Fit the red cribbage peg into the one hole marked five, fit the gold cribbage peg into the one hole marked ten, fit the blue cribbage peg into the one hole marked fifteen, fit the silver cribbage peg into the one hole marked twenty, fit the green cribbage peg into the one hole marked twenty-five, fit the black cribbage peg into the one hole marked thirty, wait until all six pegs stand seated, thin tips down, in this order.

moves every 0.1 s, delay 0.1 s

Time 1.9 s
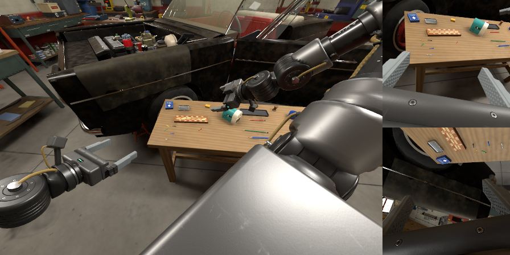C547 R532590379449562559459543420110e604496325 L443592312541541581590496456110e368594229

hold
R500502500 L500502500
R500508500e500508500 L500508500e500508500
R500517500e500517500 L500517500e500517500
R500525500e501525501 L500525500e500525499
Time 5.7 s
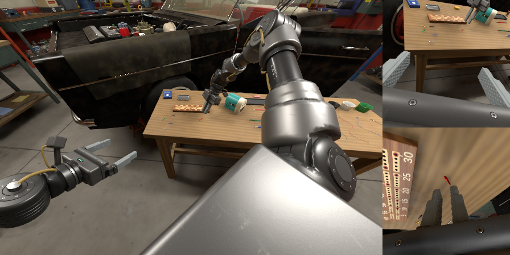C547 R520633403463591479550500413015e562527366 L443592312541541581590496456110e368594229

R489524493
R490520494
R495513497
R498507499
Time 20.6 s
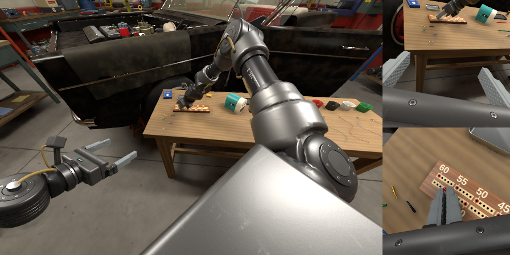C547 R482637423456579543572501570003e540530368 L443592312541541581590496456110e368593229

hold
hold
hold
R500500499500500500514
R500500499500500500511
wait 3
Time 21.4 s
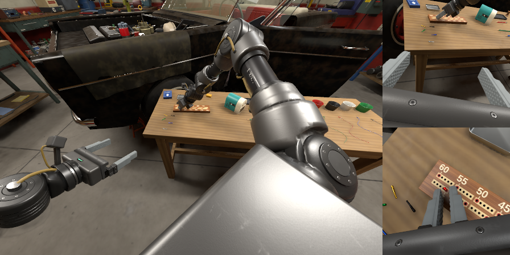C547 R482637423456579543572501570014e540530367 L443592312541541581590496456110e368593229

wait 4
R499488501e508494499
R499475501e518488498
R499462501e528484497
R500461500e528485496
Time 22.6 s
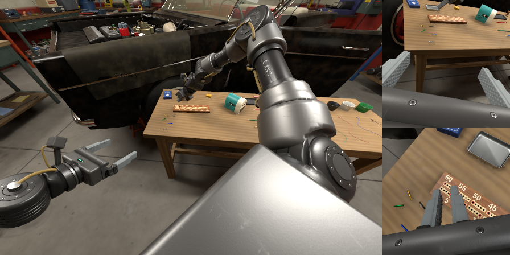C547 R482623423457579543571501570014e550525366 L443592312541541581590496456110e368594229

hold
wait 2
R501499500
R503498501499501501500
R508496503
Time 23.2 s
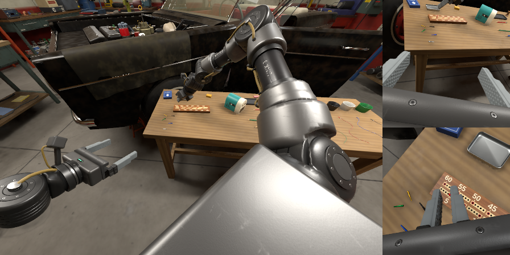C547 R482622423456579543572501570014e551524366 L443592312541541581590496456110e368594229

R512494505499502502500
R516492506499502503500
R520491507498503504500
R524489508498504505500
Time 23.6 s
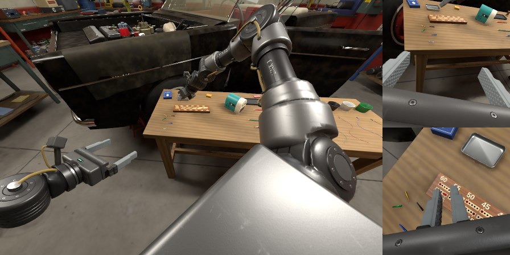C547 R487620425455578543573505568014e557524365 L443592312541541581590496456110e368594229

R528488508498504506500
R531487507497504507500
R533487506497505508500
R535488504496505510500
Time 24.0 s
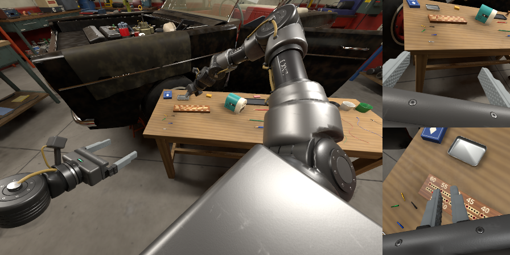C547 R498615428451576543576513564014e571525363 L443592312541541581590496456110e368594229

R536489502496505511500
R536490500495504512500
R535492497495504514500
R533494495495504515500
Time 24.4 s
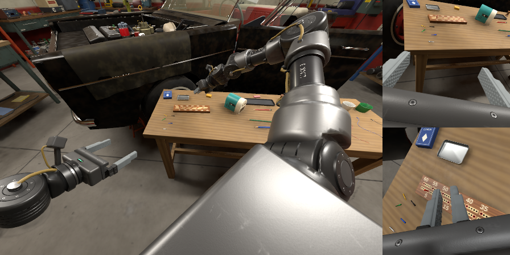C547 R512611429443571542577528557014e590530358 L443592312541541581590496456110e368594229

R530496491495503517500
R525498488495502519500
R521500485495502520500e542540476
R516501484496501521500e537544475
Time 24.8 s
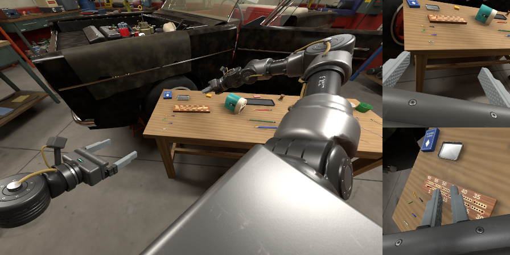C547 R523610425429558540570549552014e608543349 L443592312541541581590496456110e368594229

R511499486497501520500e532550475
R508498492498501516500e523549479
R506497500499502511500e512541486
R504501506500502507500e505535491
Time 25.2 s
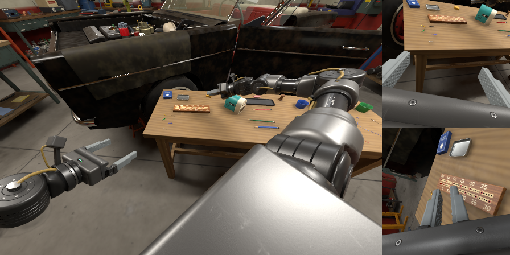C547 R527609421418542540557566549014e617561341 L443592312541541581590496456110e368593229

R500507508499503505500e499534496
R494514508497503504500e493539499
R487519506496502503500e488542501
R476520503496500503500e481542506
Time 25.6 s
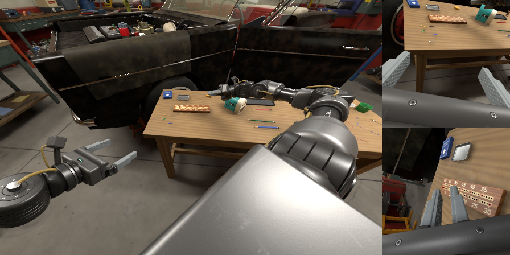C547 R526613424417537542554572544014e615575340 L443592312541541581590496456110e368593229

R466518500496498503500e475539510
R456514497496496504500
R447509494497493504500
R440505492498491503500
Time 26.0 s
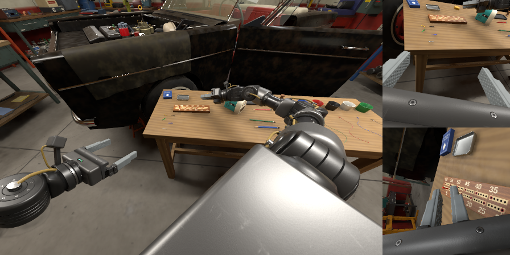C547 R513619424414535537549576543014e604590344 L443592312541541581590496456110e368593229

R434498489499489502500
R430492485499488501500
R430486482501487500500
R430483479502486499500
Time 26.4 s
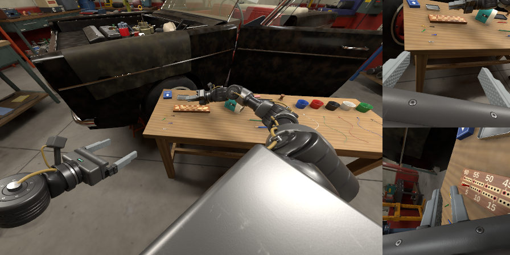C547 R484617418408533522539578549014e586596353 L443592312541541581590496456110e368593229

R434486479503487496500
R441495478503488491500
R452507478504489484500
R463516480506490479500
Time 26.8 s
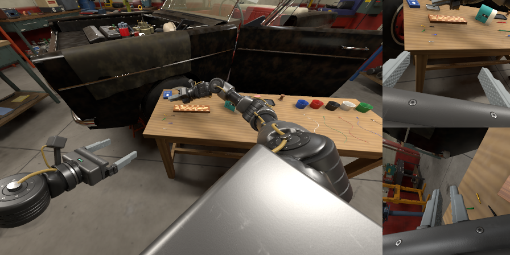C547 R463615411408539509537573558014e568593361 L443592312541541581590496456110e368593229

R475521484508491476500
R484521489509492475500
R492517493510493475500
R498512497511494476500e471472510
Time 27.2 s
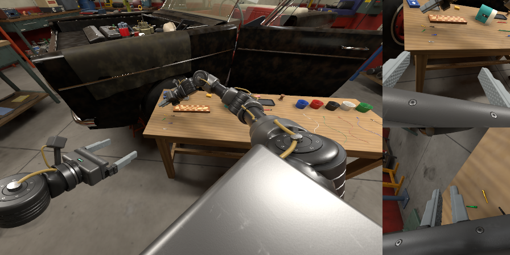C547 R454622406424565505549553569014e553585366 L443592312541541581590496456110e368593229

R502507500512494478500
R505502503512495480500
R506499505511495482500
R507497507510496483500
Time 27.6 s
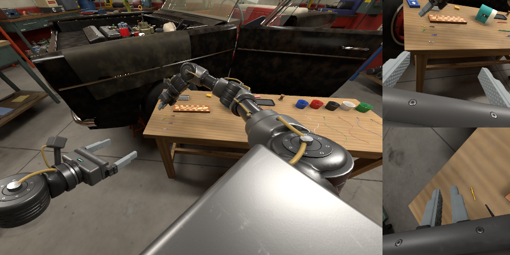C547 R455625406444582511555527579014e544576369 L443592312541541581590496456110e368594229

R508496508509497485500
R508494507508498488500e488482502
R507494506507498491500e491484502
R505495505505498493500
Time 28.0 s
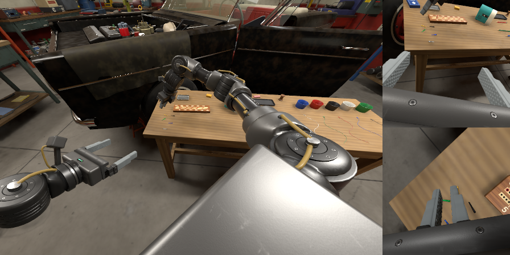C547 R458623409460589520554506584014e539569370 L443592312541541581590496456110e368594229

R504497503504499495500
R502498502502500497500
hold
hold
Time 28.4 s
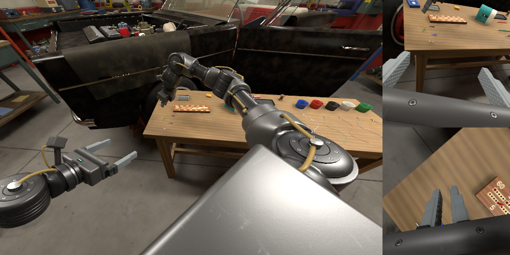C547 R459622410464591523554500584014e537567370 L443592312541541581590496456110e368594229

hold
R501512499e504503500
R502524499e506506500
R502531499500499499500e504510499
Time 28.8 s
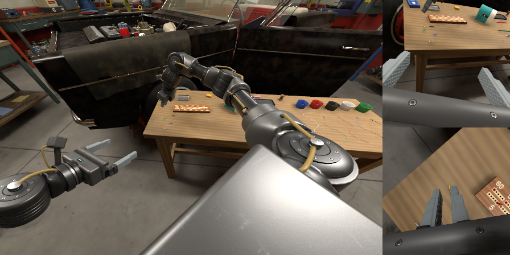C547 R459626410464591523554500584014e538568370 L443592312541541581590496456110e368594229

R500526500e501512498
R498517500e501508498
R499507500
hold
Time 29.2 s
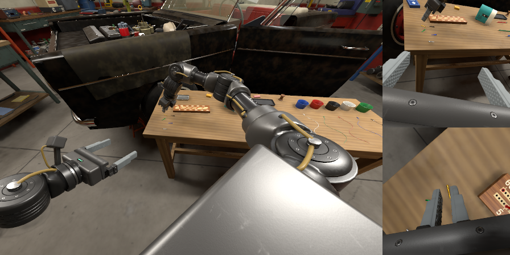C547 R459633410465591522553500585014e538571369 L443592312541541581590496456110e368593229

hold
hold
R497509503
R493517505
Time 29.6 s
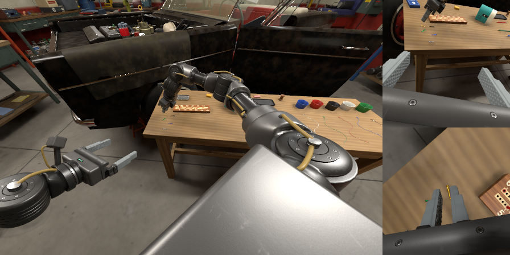C547 R458635410465591522553500585014e538571369 L443592312541541581590496456110e368594229

R492523506
R492520505
R495515503
R498508501
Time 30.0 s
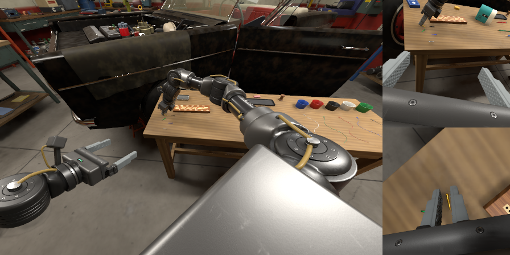C547 R456642412465591522553500585014e534574368 L443592312541541581590496456110e368593229

hold
hold
hold
R500502500
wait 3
R500502500500500500485
R500501500
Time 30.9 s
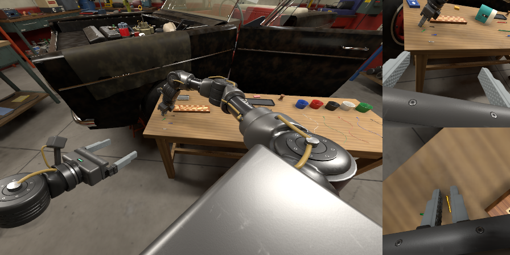C547 R456642412464591523553500585014e534575368 L443592312541541581590496456110e368594229

hold
R501501501
hold
hold
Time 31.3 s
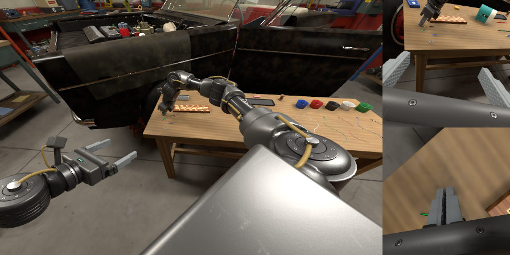C547 R456642412464591522553500585003e534575368 L443592312541541581590496456110e368594229

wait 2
R506493497500493497500
R513486494500484494500
R522482489500469490500
R530485484500457487500e504471505
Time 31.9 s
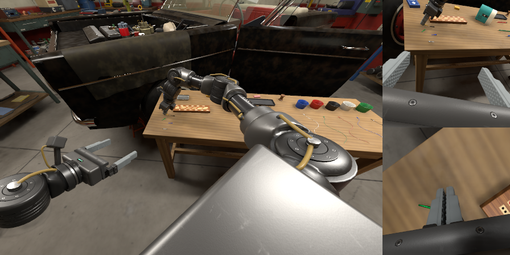C547 R460638410467593516535496594003e535571369 L443592312541541581590496456110e368593229

R535489481499449488500e505463506
R537492480497445489500e501454504
R537496480496445492500e499460502
R537498480494443495500e492466499
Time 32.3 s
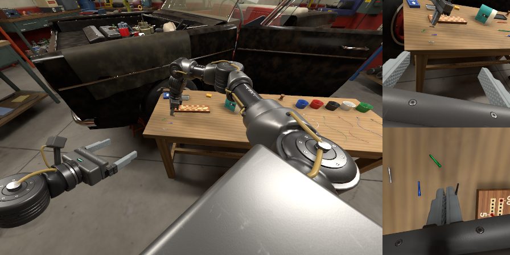C547 R475635401479597491457499590003e537556371 L443592312541541581590496456110e368593229

R536501479492443499500
R534503480491444502500
R532506479490447505500
R529509480489451507500
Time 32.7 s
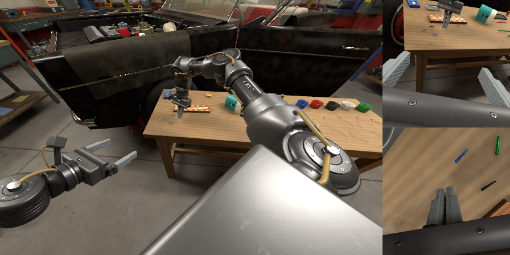C547 R488637393491594468408504539003e533550370 L443592312541541581590496456110e368593229

R523513484490462507500
R515515490493475506500
R508513494497487503500
R503508497
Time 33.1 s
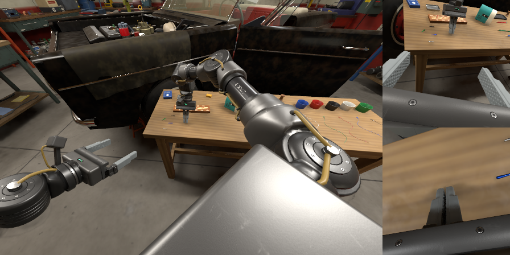C547 R494642390496591458400500509003e528552369 L443592312541541581590496456110e368593229

hold
hold
hold
hold
R500500500500500500514
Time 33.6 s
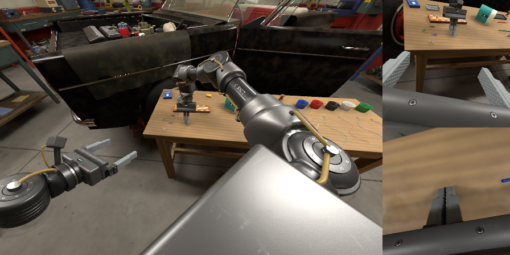C547 R494642390496591458400500509003e528553369 L443592312541541581590496456110e368593229

R500501500500500500512
hold
hold
hold
hold
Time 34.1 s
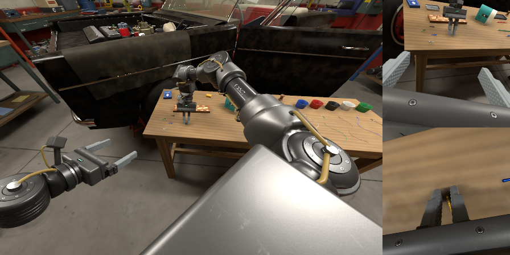C547 R494642390496591458400500509015e528553369 L443592312541541581590496456110e368593229

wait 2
R500500501511500499500
R500498503522499499500e547481507
R501496505534499498500
R501494506541499498500
